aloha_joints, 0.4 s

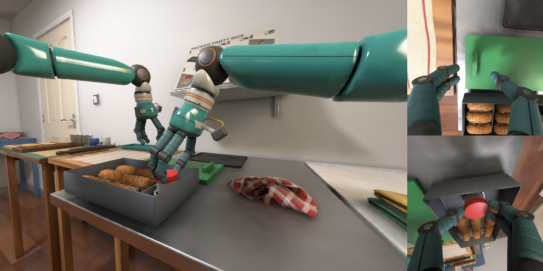R joints 109 14 -61 81 87 -81 -90, 410 219 62, -14 37 -92, -99 1 16, 37, tips 0 -26 145, 12 29 146, -12 26 146. L joints 90 90 -54 88 -88 84 -69, 576 432 101, 20 -1 -98, -2 -100 0, 56, tips 0 37 146, 12 -36 146, -12 -36 147. Torso joints 370. Base. Head 24 4. Camera 177 37 158, 91 40 -7, 40 -92 0
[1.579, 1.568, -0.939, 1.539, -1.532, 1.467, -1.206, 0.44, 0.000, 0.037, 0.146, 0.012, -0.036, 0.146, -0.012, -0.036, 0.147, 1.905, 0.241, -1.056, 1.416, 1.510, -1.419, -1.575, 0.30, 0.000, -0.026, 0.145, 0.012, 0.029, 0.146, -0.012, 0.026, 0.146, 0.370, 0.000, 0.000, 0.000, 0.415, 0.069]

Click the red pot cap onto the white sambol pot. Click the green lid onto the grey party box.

[1.579, 1.568, -0.939, 1.538, -1.532, 1.467, -1.206, 0.44, 0.000, 0.037, 0.146, 0.012, -0.036, 0.147, -0.012, -0.036, 0.147, 1.888, 0.239, -1.067, 1.416, 1.497, -1.406, -1.581, 0.18, 0.000, -0.010, 0.140, 0.012, 0.015, 0.143, -0.012, 0.012, 0.142, 0.370, 0.000, 0.000, 0.000, 0.415, 0.070]
